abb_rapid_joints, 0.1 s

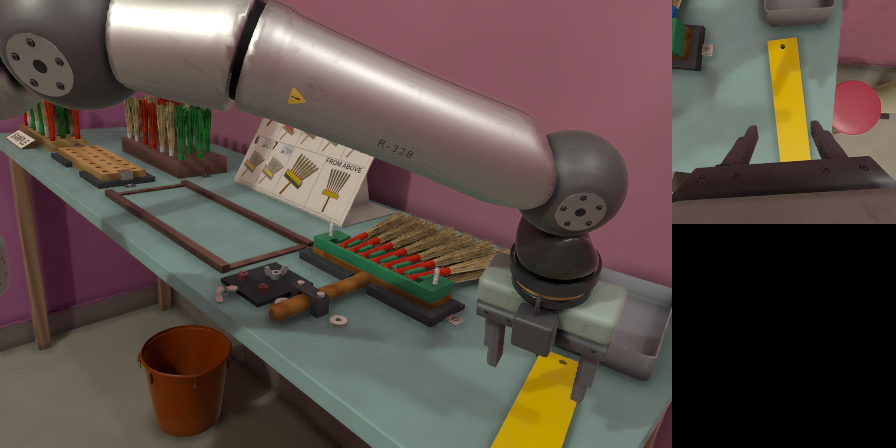R joints 25 67 26 44 -5 61 -62, 780 -131 83, 24 27 -93, 74 -67 0, 72. Torso joints 535. Camera 513 -521 373, 13 93 -34, 99 -11 8
MoveAbsJ [25.0,66.7,26.3,44.4,-5.5,61.4,-61.8], vmax, fine, tool0;
g_MoveTo 71.9;
Set_torso [534.7];

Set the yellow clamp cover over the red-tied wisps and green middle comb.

MoveAbsJ [26.4,69.4,26.9,41.7,-5.4,62.2,-65.6], vmax, fine, tool0;
